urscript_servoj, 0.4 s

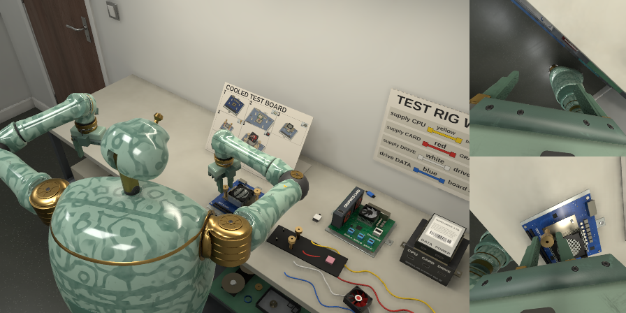R joints 85 26 -81 95 117 -116 -127, 493 -96 932, 0 0 -100, 81 -59 0, 32. L joints 104 73 -80 121 146 -129 95, 396 340 1064, 0 0 -100, 0 -100 0, 110. Torso joints 309. Base. Camera -532 -437 1981, 73 22 -64, 27 -96 -2
servoj([1.4836, 0.4507, -1.4094, 1.6588, 2.0432, -2.0209, -2.2245]) # right
rq_move(180) # right
servoj([1.8141, 1.2722, -1.3915, 2.1035, 2.5463, -2.2475, 1.6564]) # left
rq_move(0) # left
set_torso([0.309])
set_base([0.000, 0.000, 0.0000])

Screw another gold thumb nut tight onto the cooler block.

servoj([1.4295, 0.4405, -1.3388, 1.6588, 2.0413, -2.0982, -2.6912]) # right
rq_move(212) # right
set_base([0.000, 0.000, 0.0001])
